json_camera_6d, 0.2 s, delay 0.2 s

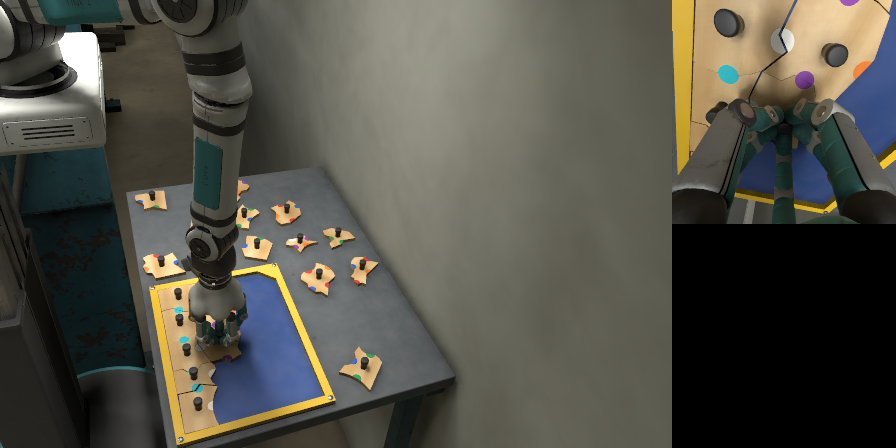R -232 218 1113, -8 79 61, 98 19 -11, 14, tips 0 -14 146, 14 -5 145, 10 13 146, -9 13 145, -14 -4 145. Base. Camera 1751, 9 -78 -62
{"arm": {"position": [-0.232, 0.218, 1.113], "rotation": [0.199, -0.590, 0.782, 0.977, 0.187, -0.107], "gripper": 0.014, "thumb": [0.000, -0.014, 0.146], "index": [0.014, -0.005, 0.145], "middle": [0.010, 0.013, 0.146], "ring": [-0.009, 0.013, 0.145], "little": [-0.014, -0.004, 0.145]}, "base": [0.000, 0.000, 0.000]}

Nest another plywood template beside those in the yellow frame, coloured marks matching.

{"arm": {"position": [-0.226, 0.190, 1.104], "rotation": [0.207, -0.589, 0.781, 0.975, 0.192, -0.113], "gripper": 0.029, "thumb": [0.000, -0.022, 0.147], "index": [0.021, -0.007, 0.146], "middle": [0.013, 0.017, 0.146], "ring": [-0.014, 0.019, 0.146], "little": [-0.021, -0.007, 0.146]}, "base": [0.000, 0.000, 0.000]}
